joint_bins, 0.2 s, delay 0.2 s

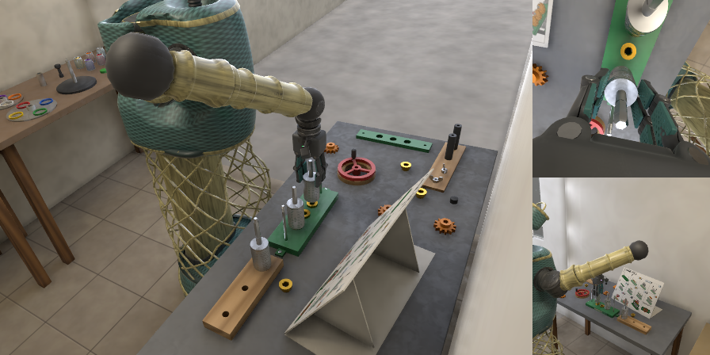R joints 127 43 44 135 -83 -59 -12, 515 -159 134, 0 0 -100, -100 -3 0, 46. Torso joints 645. Base. Camera 982 -1028 862, -47 65 -59, 85 52 -10

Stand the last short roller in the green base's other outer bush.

128 128 128 128 128 128 128 82 128 128 128 128
